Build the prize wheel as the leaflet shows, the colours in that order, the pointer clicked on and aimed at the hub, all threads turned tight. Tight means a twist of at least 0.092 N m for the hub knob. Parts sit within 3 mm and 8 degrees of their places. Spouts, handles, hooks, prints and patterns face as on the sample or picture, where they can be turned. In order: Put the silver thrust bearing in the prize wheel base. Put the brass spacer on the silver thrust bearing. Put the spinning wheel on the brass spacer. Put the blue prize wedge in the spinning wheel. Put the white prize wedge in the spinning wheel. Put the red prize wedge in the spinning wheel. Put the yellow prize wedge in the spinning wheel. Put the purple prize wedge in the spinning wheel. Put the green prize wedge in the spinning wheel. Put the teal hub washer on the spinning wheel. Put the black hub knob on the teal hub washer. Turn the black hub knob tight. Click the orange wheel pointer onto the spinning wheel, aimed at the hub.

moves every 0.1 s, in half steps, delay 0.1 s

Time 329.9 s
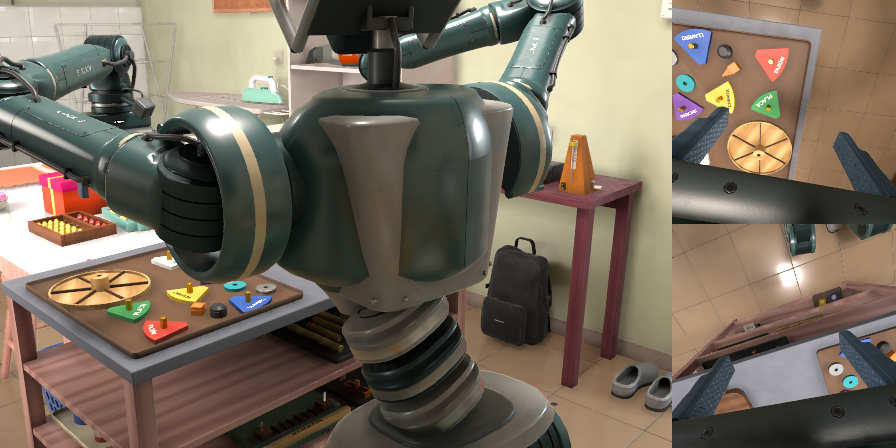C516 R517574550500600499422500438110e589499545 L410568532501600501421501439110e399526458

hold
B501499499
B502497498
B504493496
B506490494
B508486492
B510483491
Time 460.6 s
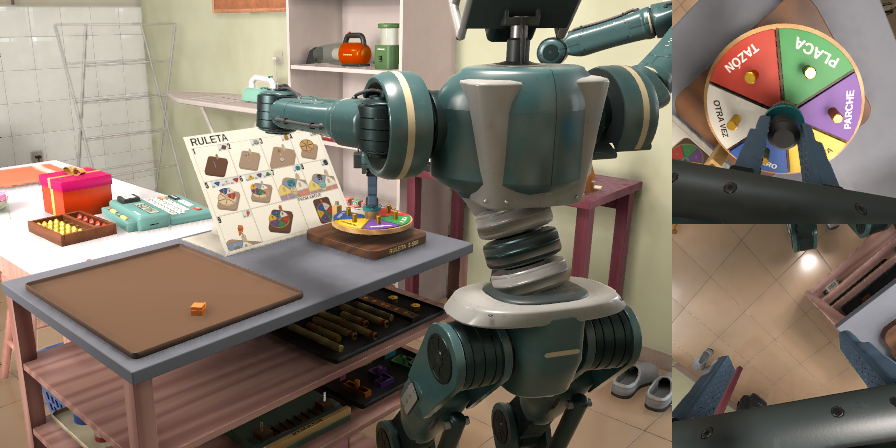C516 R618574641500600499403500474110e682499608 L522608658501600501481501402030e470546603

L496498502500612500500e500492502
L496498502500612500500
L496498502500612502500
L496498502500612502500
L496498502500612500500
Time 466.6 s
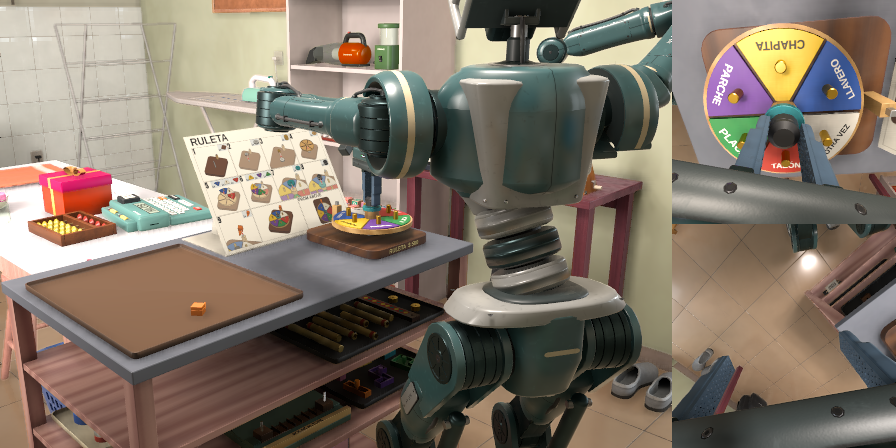C516 R618574641500600499403500474110e682499608 L521608658501600500470500596030e470545603

L500500500500612500500
L500500500500612500500
L500500500500612500500
L500500500500612500500
L500500500500612500500
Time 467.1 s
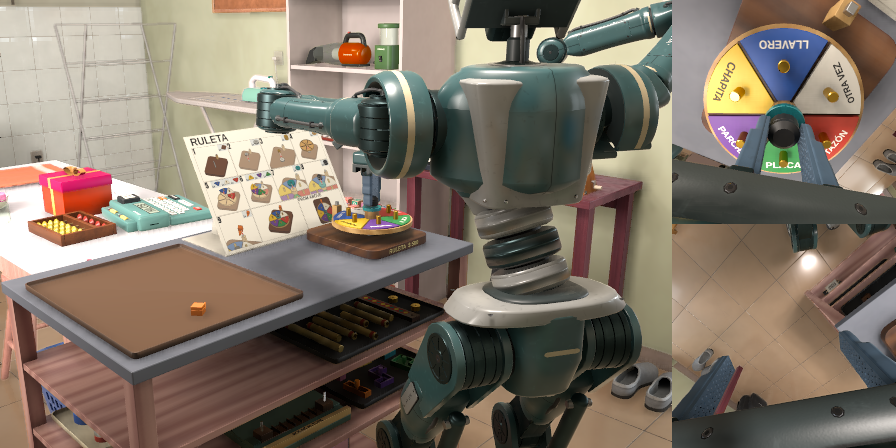C516 R618574641500600499403500474110e682499608 L521608658501600500559500581030e470545603

L498500500500614500500
L498500500500612500500
L498500500500612500500e500492502
L498500500500612500500
L498500500500612500500
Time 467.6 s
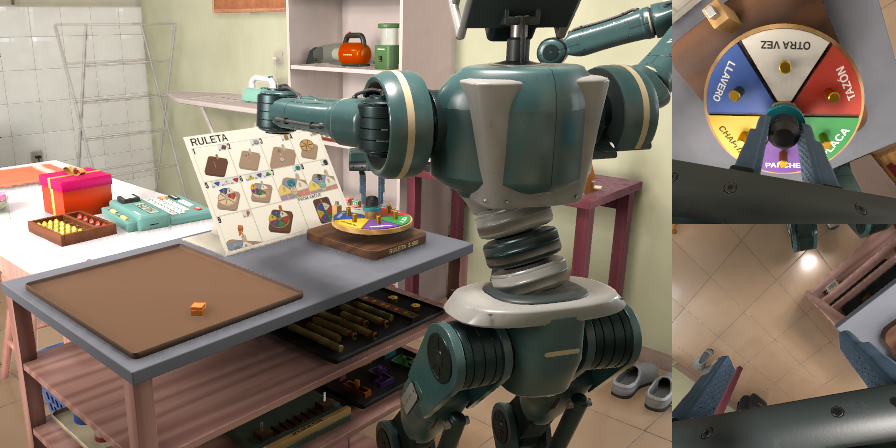C516 R618574641500600499403500474110e682499608 L521608658500600500598500479030e470545603

L498500500500610500500
L498500500500612500500
L498500500500612500500
L498500500500614500500
L496500500500612500500
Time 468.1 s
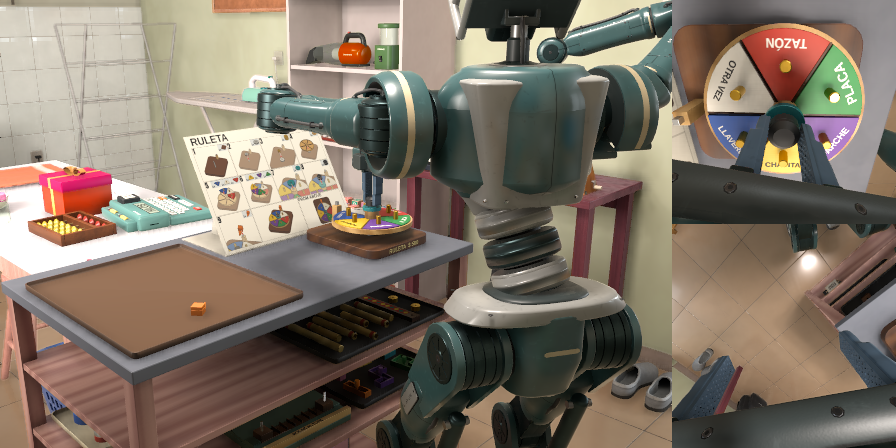C516 R618574641500600499403500474110e682499608 L522608658501600500532500405030e470546603

L496500500500610500500
L496500500500610500500
L496500500500612500500
L496500500500614500500
L498500502500614500500
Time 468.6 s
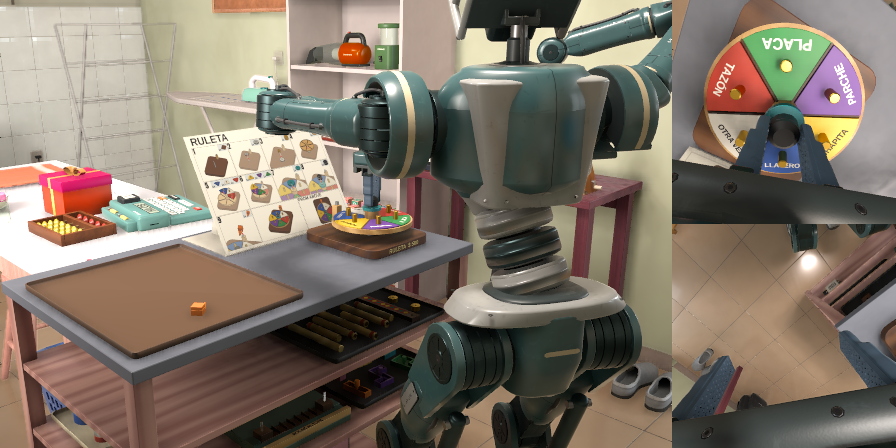C516 R618574641500600499403500474110e682499608 L522608658501600500444501417030e470546603

L498500502500612500500e502496502
L498500502500612500500
L498500502500612500500
L498500502500612500500
L498498502500604500500
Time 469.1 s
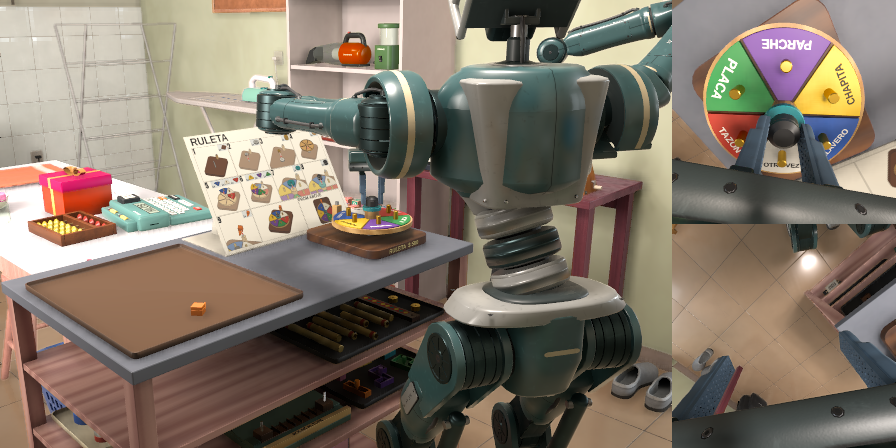C516 R618574641500600499403500474110e682499608 L521608658501600500402501518030e470546603

L498498502500566500500
hold
hold
hold
L498500502500500500510
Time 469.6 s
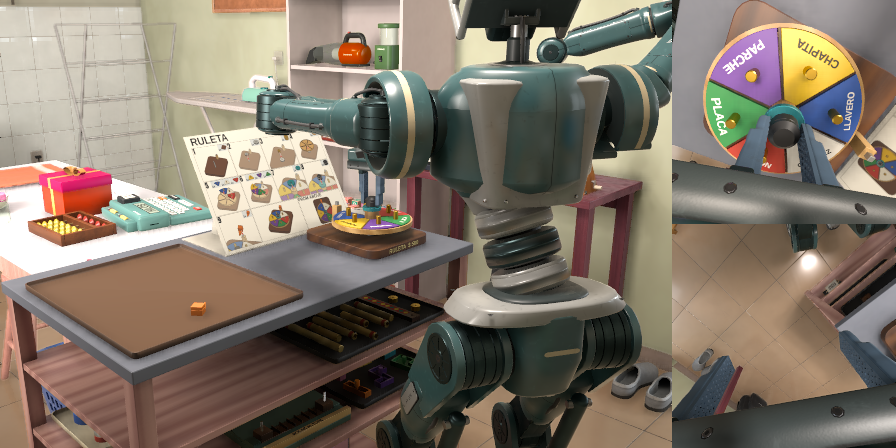C516 R618574641500600499403500474110e682499608 L521608658501600500416501555030e470546603

hold
L500500500
hold
L502500500500474500500
L500500500500430500500
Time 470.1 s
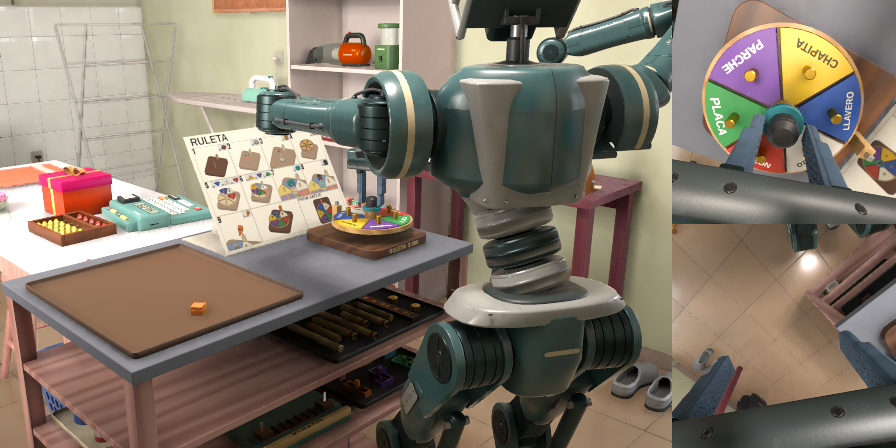C516 R618574641500600499403500474110e682499608 L521608658501600500415501553040e470546603

L500502500500400500500e500492502
L500500500500390500500
L500498500500388500500
L500500500500386500500
L500502500500386500500
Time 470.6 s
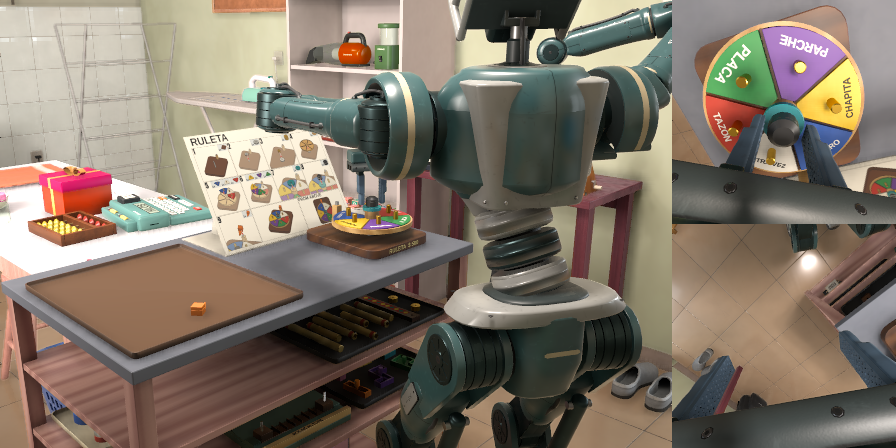C516 R618574641500600499403500474110e682499607 L521608658501600500407501463040e470545603

L502500500500388500500
L500500500500388500500
L500500500500388500500
L500500500500388500500
L500500500500388500500
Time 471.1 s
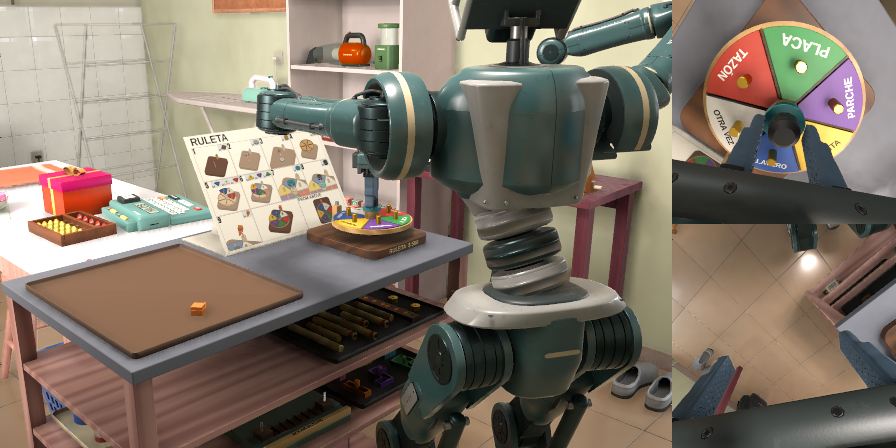C516 R618574641500600499403500474110e682499607 L521608658501600500485500401040e470546603

L500500500500388500500e500496500
L500500500500388500500
L500500500500388500500
L500500500500388500500
L500500500500386500500
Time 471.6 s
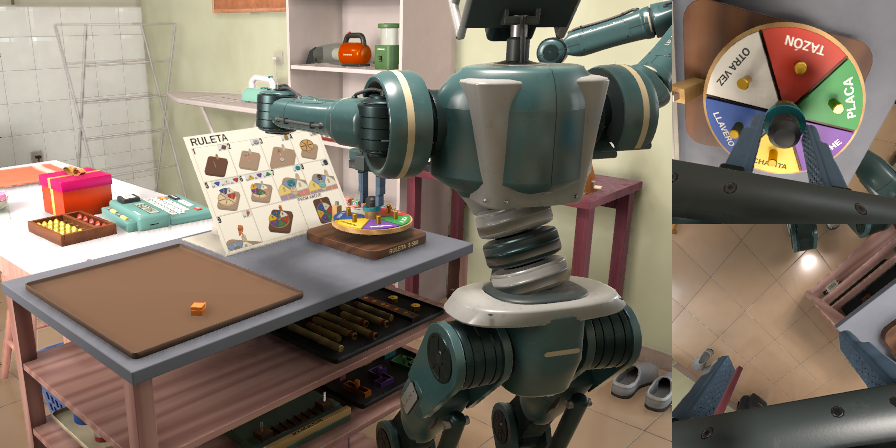C516 R618574641500600499403500474110e682499608 L521608658501600500577499436040e470546603

L500500500500388500500e500492502
L500500500500388500500
L500498500500388500500
L500500498500388500500
L500500500500388500500
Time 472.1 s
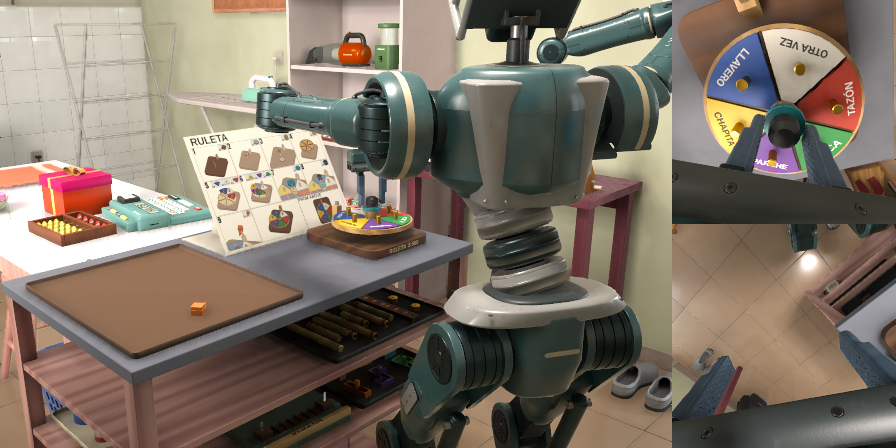C516 R618574641500600499403500474110e682499608 L521608658501600501590499544040e470545603

L500500500500388500500
L500500500498388500500
L500500500498388500500
L500500500500388500500
L500500500500388502500
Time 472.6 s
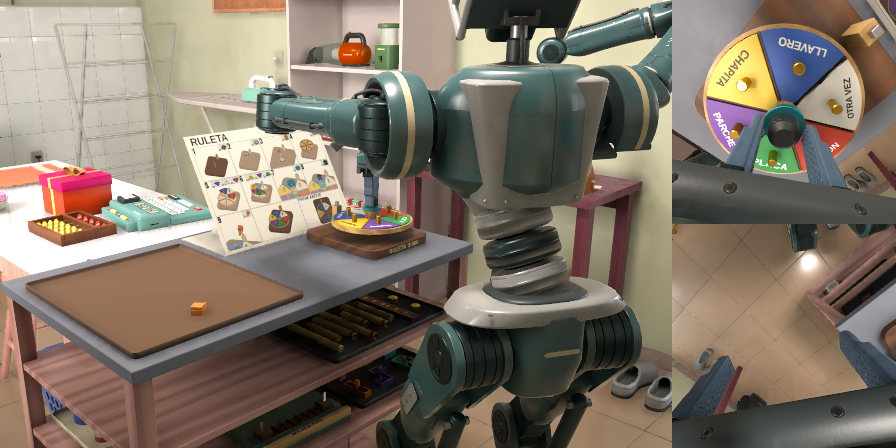C516 R618574641500600499403500474110e682499608 L521608658501600500518500598040e470546603

L500500500500388500500e502492504
L500500500500412500500
L500500500500456500500
hold
hold
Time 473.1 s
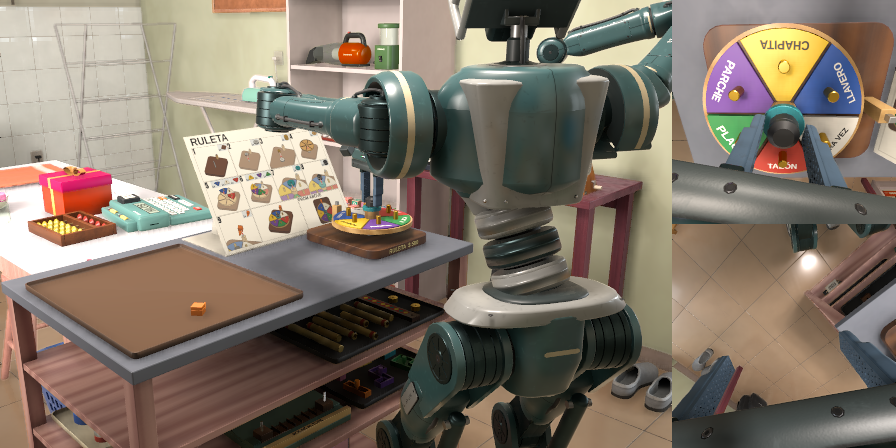C516 R618574641500600499403500474110e682499608 L521608658501600500449500586040e470545603

hold
L500500500500500500492
hold
L500500500500500500492
hold
L500500500500500500492
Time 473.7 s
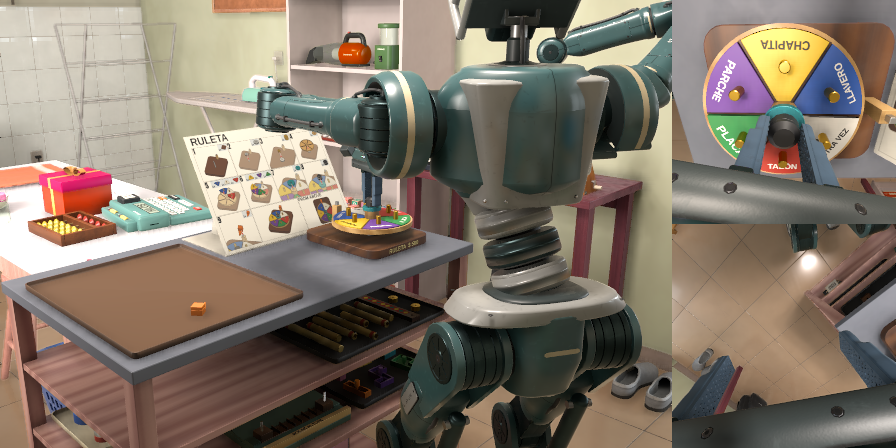C516 R618574641500600499403500474110e682499608 L521608658501600500449500586030e470545603

hold
L500500500500524500500
L500500500500568500500
L500500500500600500500
L500500500500608500500
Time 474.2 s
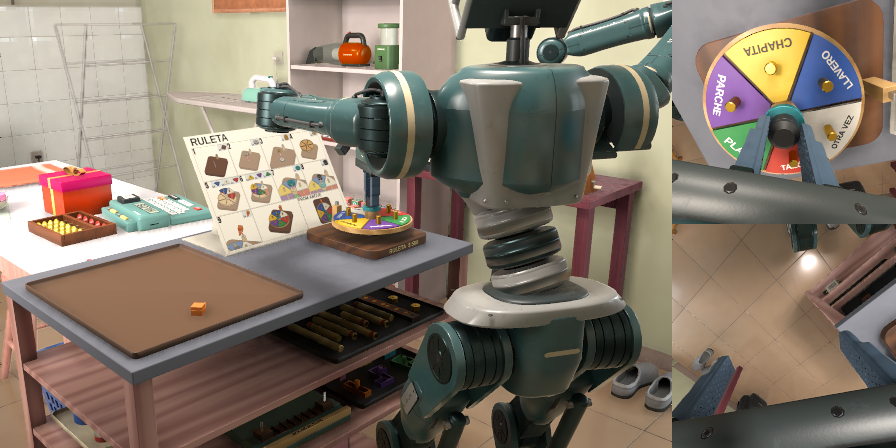C516 R618574641500600499403500474110e682499608 L521608658500600500490500599030e470545603

L500500500500610500500
L500500500500610500500
L500500500500610500500
L500500500500610500500
L500500500500612500500
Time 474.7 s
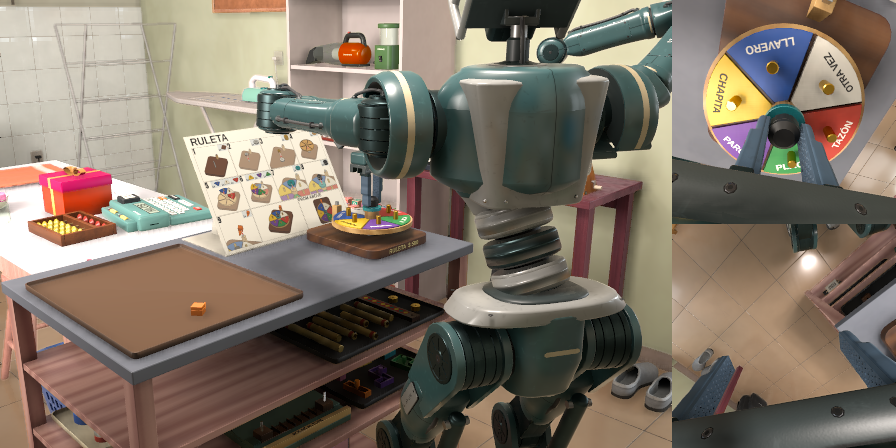C516 R618574641500600499403500474110e682499608 L521608658500600500579500561030e470546603

L500500500500612500500
L498500500500586500500
L498500500500542500500
hold
hold
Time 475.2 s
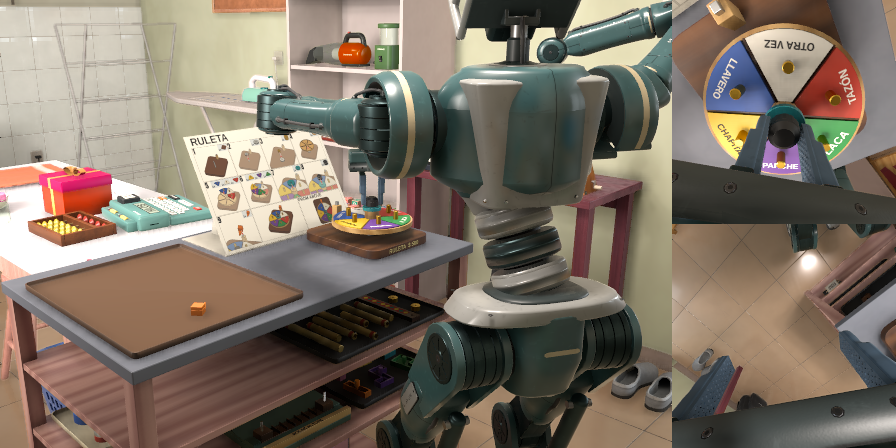C516 R618574641500600499403500474110e682499608 L521608658500600500600500505030e470546603

L498500500500546500500
L498500500500592500500e500492502
L498498500500608500500
L498498500500610500500
L498498500500610500500
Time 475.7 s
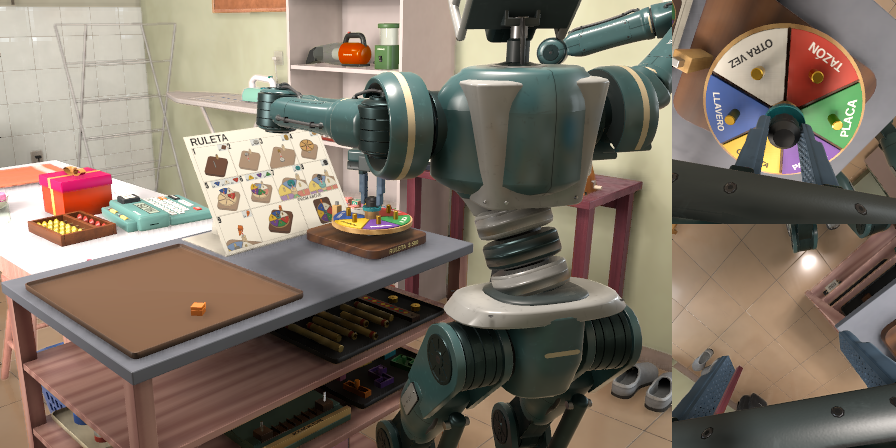C516 R618574641500600499403500474110e682499607 L522608658501600500578500437030e470545603

L498498500500610500500
L498498500500610500500
L498498500500610500500
L498498500500612500500
L498498500500604500500
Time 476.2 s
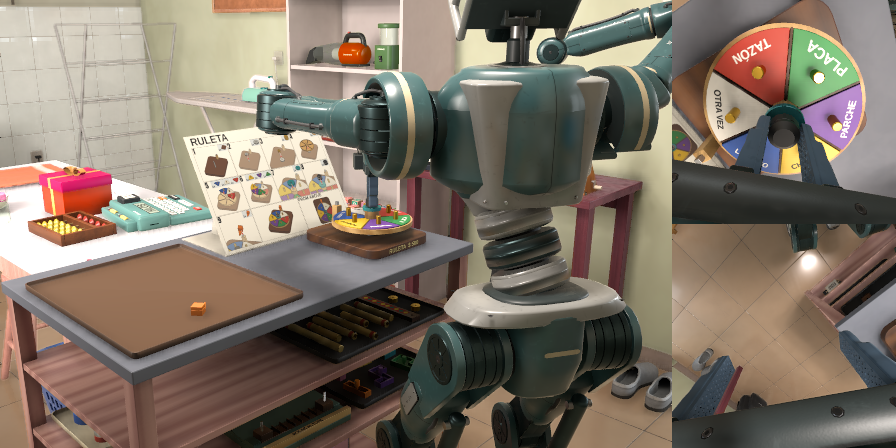C516 R618574641500600499403500474110e682499607 L522608658501600500497501400030e470546603

L498498500500566500500
L498498500500524500500
hold
hold
L498498500500536500500
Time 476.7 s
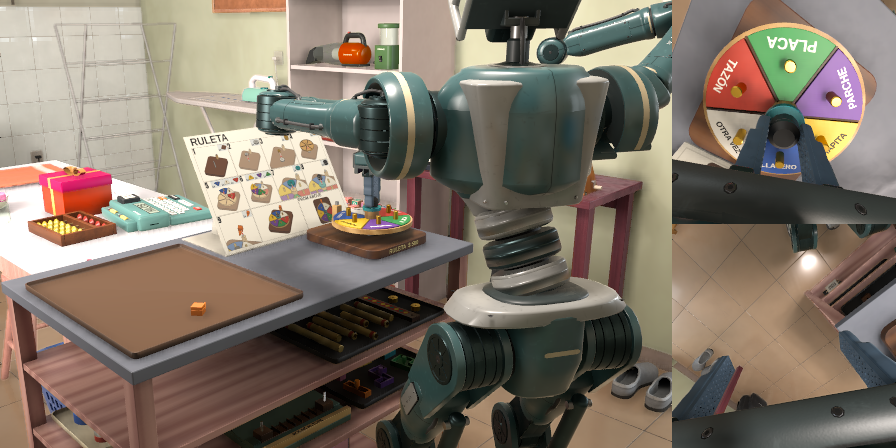C516 R618574641500600499403500474110e682499607 L522608658501600500458501409030e470546603

L498498500500574500500
L498498500500592500500
L498498500500594500500e500494500
L498498502500594500500
L498498502500592500500
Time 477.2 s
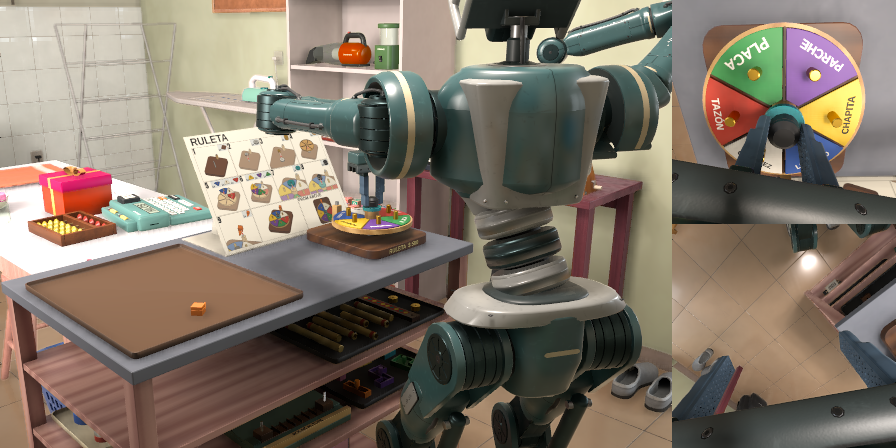C516 R618574641500600499403500474110e682499608 L521608658501600500409501458030e470546603

L498498502500592500500
L498498502500594500500
L498498500500594500500
L498498498500590500500
L498498500500558500500
